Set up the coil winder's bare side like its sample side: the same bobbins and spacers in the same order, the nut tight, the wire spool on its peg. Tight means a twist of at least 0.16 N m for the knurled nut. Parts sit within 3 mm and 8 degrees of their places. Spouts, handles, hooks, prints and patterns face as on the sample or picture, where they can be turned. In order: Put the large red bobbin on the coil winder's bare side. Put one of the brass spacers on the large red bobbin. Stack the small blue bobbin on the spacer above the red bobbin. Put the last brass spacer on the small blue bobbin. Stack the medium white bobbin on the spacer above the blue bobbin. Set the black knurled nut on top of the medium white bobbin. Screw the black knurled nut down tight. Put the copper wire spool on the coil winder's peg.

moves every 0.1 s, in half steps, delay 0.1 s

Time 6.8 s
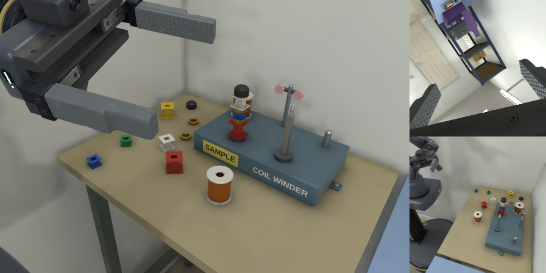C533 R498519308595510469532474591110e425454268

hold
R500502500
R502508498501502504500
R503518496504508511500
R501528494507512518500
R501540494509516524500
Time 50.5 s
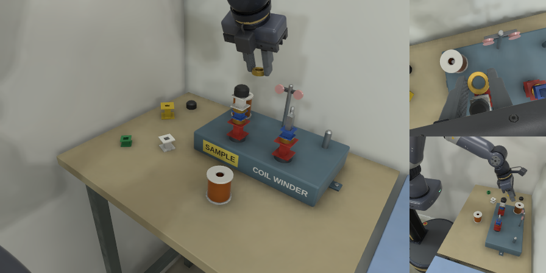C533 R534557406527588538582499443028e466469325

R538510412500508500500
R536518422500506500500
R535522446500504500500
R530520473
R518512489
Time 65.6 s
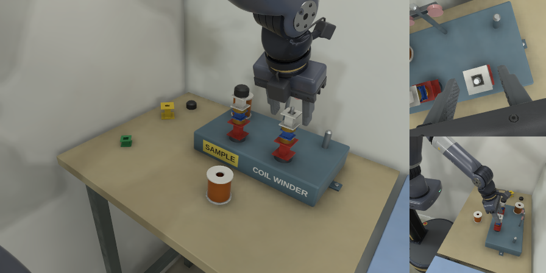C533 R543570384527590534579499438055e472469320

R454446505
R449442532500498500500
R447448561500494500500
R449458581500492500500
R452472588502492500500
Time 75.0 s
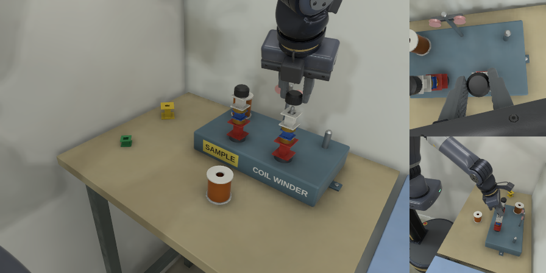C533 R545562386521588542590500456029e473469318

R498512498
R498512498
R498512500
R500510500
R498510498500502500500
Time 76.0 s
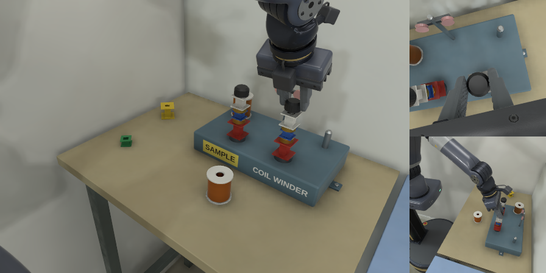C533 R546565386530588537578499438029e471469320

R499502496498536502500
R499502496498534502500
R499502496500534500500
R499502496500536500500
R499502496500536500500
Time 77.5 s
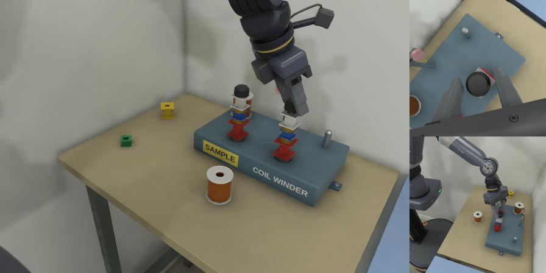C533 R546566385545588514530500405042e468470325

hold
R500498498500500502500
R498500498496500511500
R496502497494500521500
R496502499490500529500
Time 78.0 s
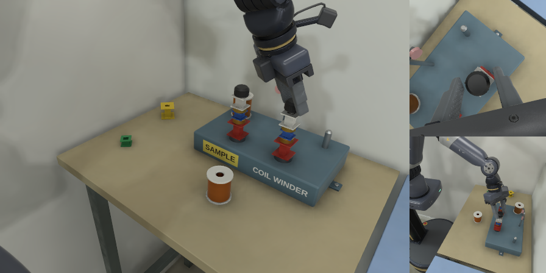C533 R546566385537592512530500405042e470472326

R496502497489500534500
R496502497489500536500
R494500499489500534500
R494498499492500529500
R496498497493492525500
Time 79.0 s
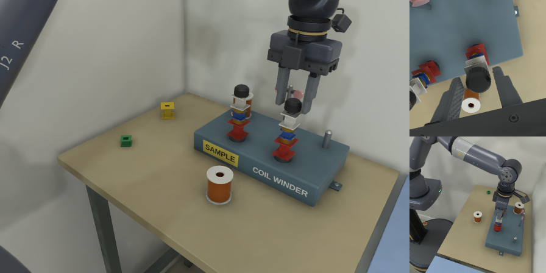C533 R544567385500600500592500461042e482484332

R500500498502392500500
R498498498500390500500
R498498498500392500500
R498498498502390502500
R498498498502390502500
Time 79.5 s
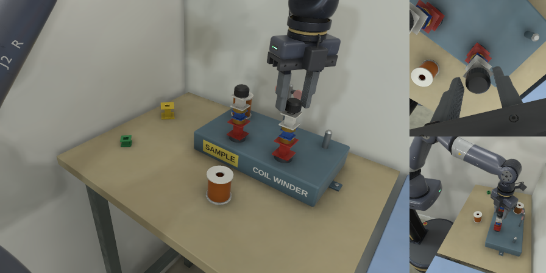C533 R544567385500600500586500550042e482484332

R500498498502390500500
R500498500502390500500
R498498498500392500500
R498500498500390500500
R498498498502392502500
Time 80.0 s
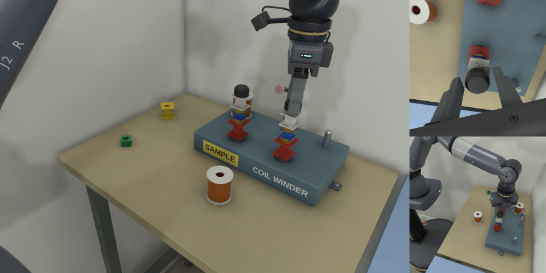C533 R544567385501600500501500600042e482484332

R498498498502398502500
R500498498502436500500
hold
hold
hold
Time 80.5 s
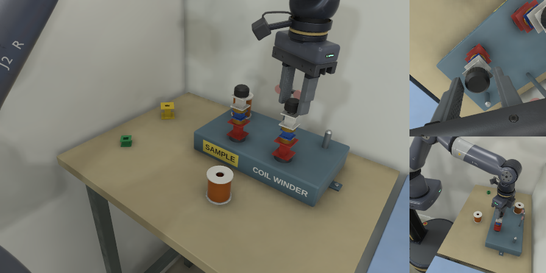C533 R545567385500600500453500588042e482484332

R496498497500502500485
R496498497500512500500
R498498498500550500500
R498500498498588498500
R498500498498604498500
R498500498498608500500
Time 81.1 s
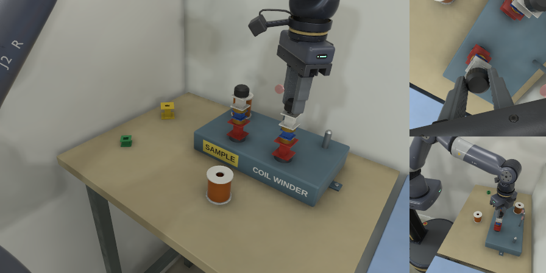C533 R544567385501600500497500600030e482483332

R498500498498610500496
R498500498498610498500
R498500498498608498500
R498500498498610500500
R496500497500608500500
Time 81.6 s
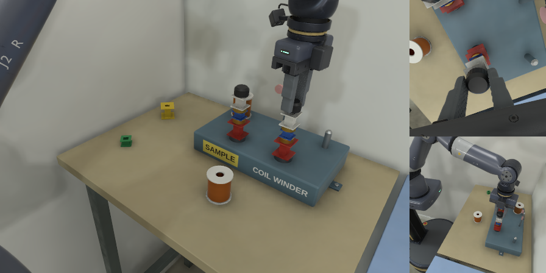C533 R544567385501600500585500553030e482484332

R496500497500610500500
R496500497498610500500
R496500497498608500500
R496500497498608500500
R496500497498610500500
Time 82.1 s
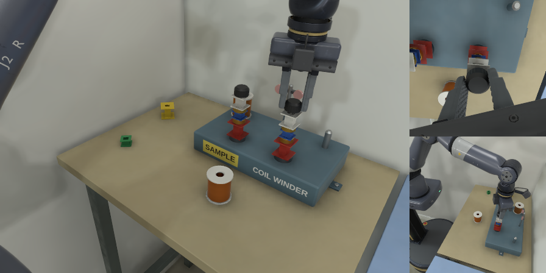C533 R544567385501600500589500454030e482484332

R496500497498610500500
R496500497498608498500
R496500497498608498500
R496500497500608500500
R496500497500608500500
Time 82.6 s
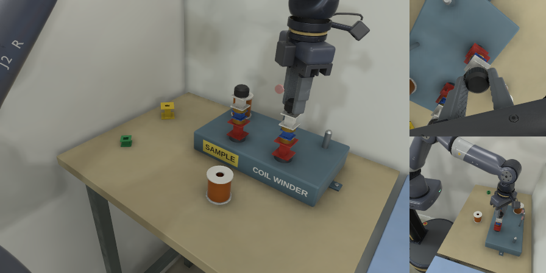C533 R544567385500600500495500400029e482484332

R496500497498610500500
R496500497498608500500
R496500497498606500500
R496500497498608500500
R496500497498608500500
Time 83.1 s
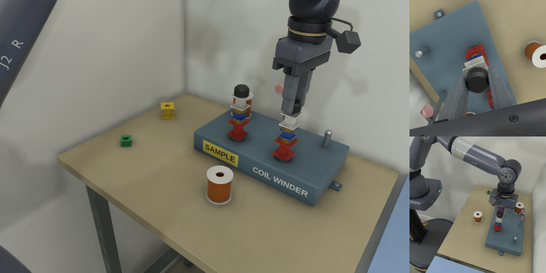C533 R544567385500600500417501445029e482483332

R496500497498610500500
R496502497498610500500
R496502497498610500500
R496502497498602500500
R496502497498562500500
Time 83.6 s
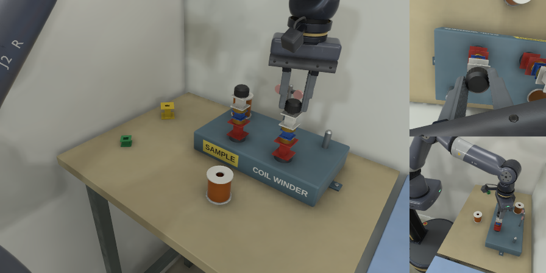C533 R544567385501600500414500551029e482483332

R496500497498522500500
hold
hold
R496500497500496500510
R496500497500486500500
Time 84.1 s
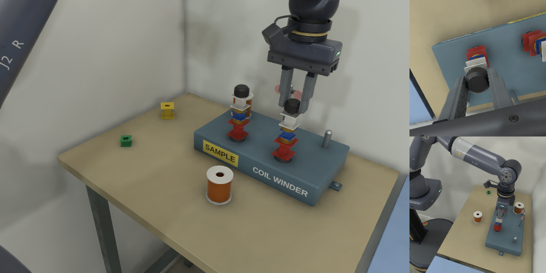C533 R544567385501600500420501560029e482483332

R498500498500450500500
R500498500500412502500
R498498500502394502500
R498498498502390500500
R499498496502390500500
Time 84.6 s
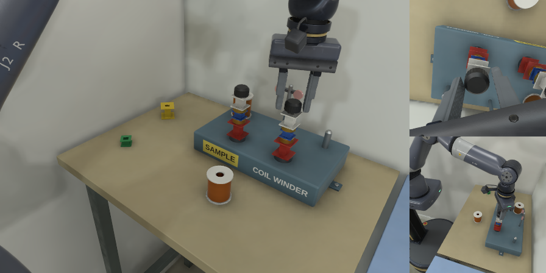C533 R544567385500600500400500496039e482484332

R498498498502390502500
R500498498502392502500
R500498498502390500500
R498498498502392500500
R498498500500392500500
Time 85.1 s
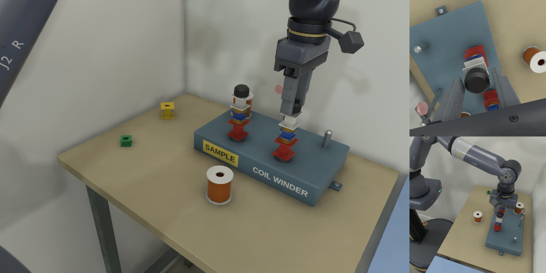C533 R544567385500600500462500408039e482483332

R498498500500390502500
R498498498502392502500
R500498498502392500500
R498498498502392500500
R498498498500392502500
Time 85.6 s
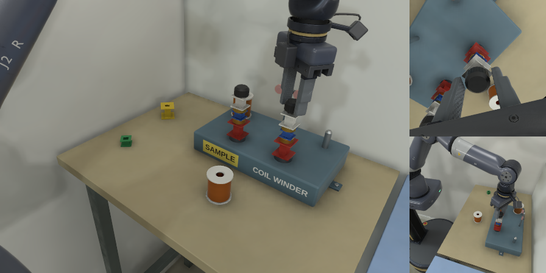C533 R544567385501600500552500415039e482483332

R498498498500392502500
R498500498502390500500
R498498498502392500500
R500498498502392502500
R500498500502392502500
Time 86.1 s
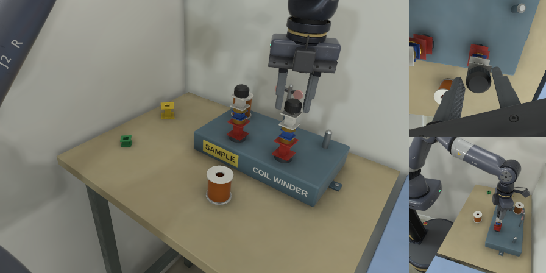C533 R544567385500600500600500502039e482484332

R498498498502392500500
R498498498502392500500
R498498498500392500500
R498498498500390500500
R498498498502392500500
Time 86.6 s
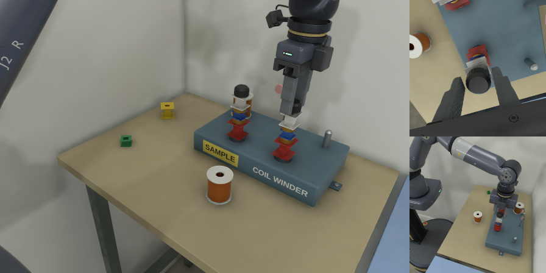C533 R544567385501600500550500586039e482484332

R498498498502390502500
R498498498502392502500
R500498500502398500500
R500498498500438500500
R498498498500478500500
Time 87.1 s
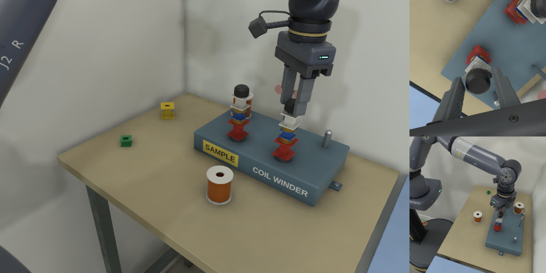C533 R544567385500600500455501589039e482484332

hold
hold
R498498498500504500488
R498498498500512500500
R498498498500550500500
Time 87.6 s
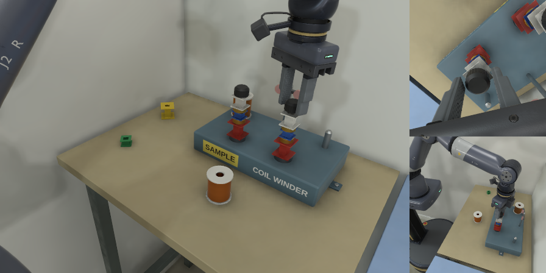C533 R544567385500600500457500590030e482484332

R498500500500588498500
R498500498498606498500
R498500498498610500496
R498500498498610500500
R498500498498610500500
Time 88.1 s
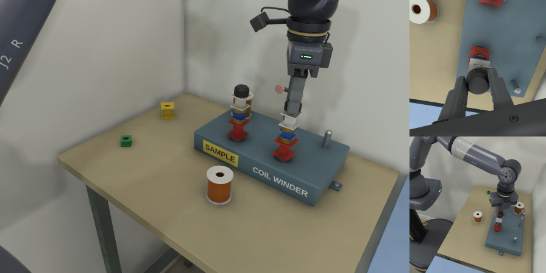C533 R544567385500600500549500587029e482484332

R499500496498606500500
R499500496498606500500
R499500496498610500500
R499500496498610500500
R497500495498608500500
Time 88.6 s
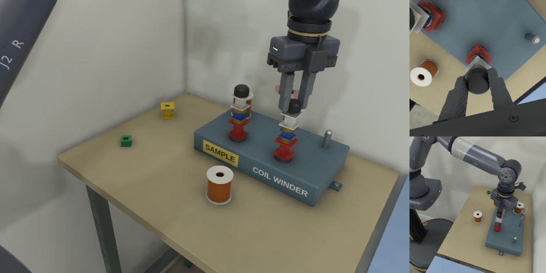C533 R544567385501600501600499503029e482484332

R497500495498608500500
R497500495498610500500
R497500495498610500500
R495500495498608500500
R495500497498610500500
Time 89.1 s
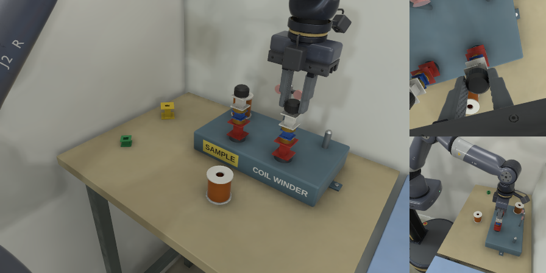C533 R545567385501600501562500422029e482483331

R495500497498608500500
R495500497498608500500
R495500497498608500500
R495500497498610500500
R496500497498608502500
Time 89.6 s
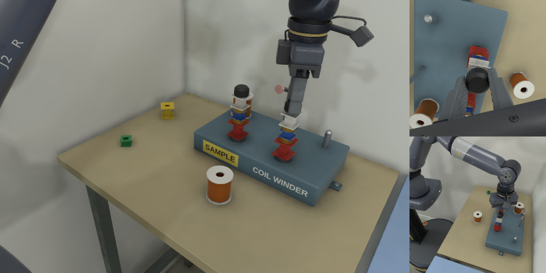C533 R545567385501600500455501411029e482483331

R496500499498610502500
R496500499498610500500
R496500499498608500500
R496500499498606500500
R496500499498608498500
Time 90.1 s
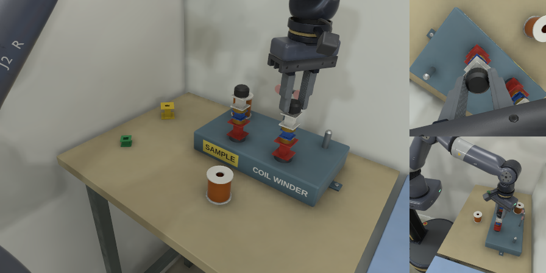C533 R544567385500600500401500483029e482484332

R496500499498610498500
R496500499500602500500
R496500499500562500500
R498500500500522500500
hold
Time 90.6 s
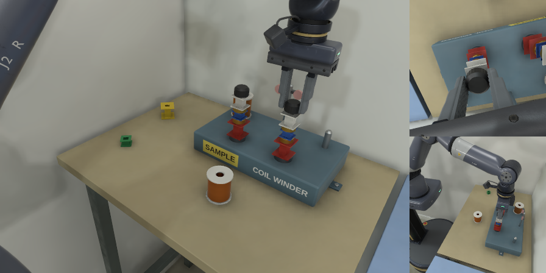C533 R544567385500600500419500559029e482484332

hold
R498498500500496500510
R498498500500486500500
R498498498500450500500
R498498498502412500500
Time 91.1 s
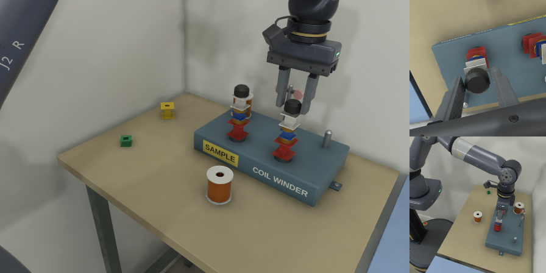C533 R544567385500600499414501552039e482484332

R498498498502394500500
R500498498502392502500
R500498498502392502500
R498500498502392500500
R498498498502390500500
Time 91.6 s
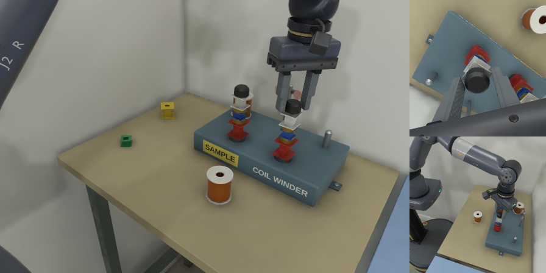C533 R544568385500600500410500457039e482484332

R498498498500390502500
R498498498500392502500
R498498500502390502500
R498498500502390500500
R500498498502390500500
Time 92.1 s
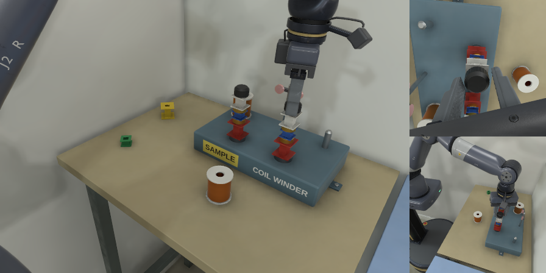C533 R544568385501600500503500400039e482484332

R498498498502392502500
R498500498502392502500
R498498498502392500500
R500498498500390500500
R500498498500392500500
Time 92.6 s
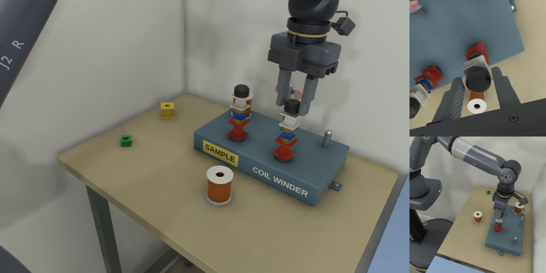C533 R544567385500600500582500443039e482484332

R498500498502392502500
R498498498502392502500
R498498498502392500500
R498498498502390500500
R498498498500390500500
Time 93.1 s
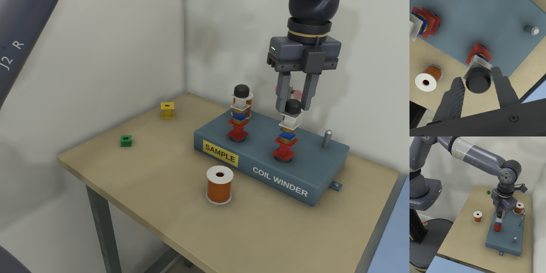C533 R544568385500600500591500542039e482483332

R500498500500392500500
R498498500502390502500
R498498498502390502500
R498498498502392500500
R498498498502392500500
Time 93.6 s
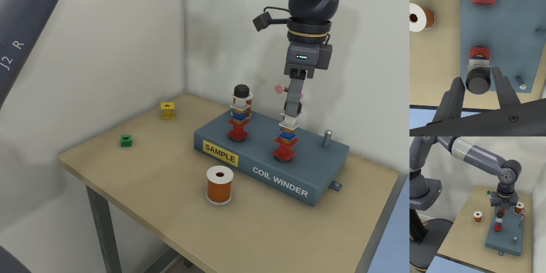C533 R544567385500600500511500599039e482484332

R498498498502398500500
R500498498500438500500
R500498498500480500500
hold
R498498498500500500500
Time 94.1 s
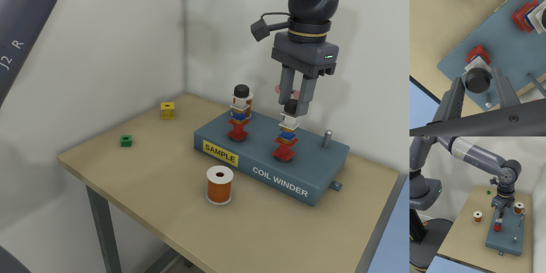C533 R544567385500600500453500588039e482484332

R498498498500500500488
R498498498500502500500
R498500498500512500500
R498500498500550500500
R498500498500588500500
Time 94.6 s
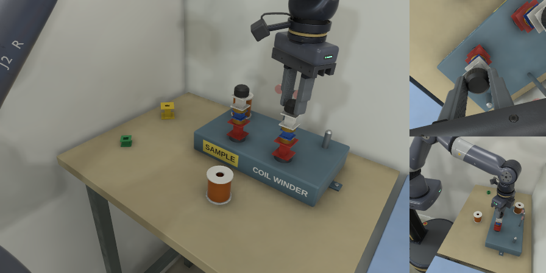C533 R544567385500600500468500595030e482484332

R498500498498606498496
R498500498498608498500
R498500498498610500500
R498500498498610500500
R498500498498610500500
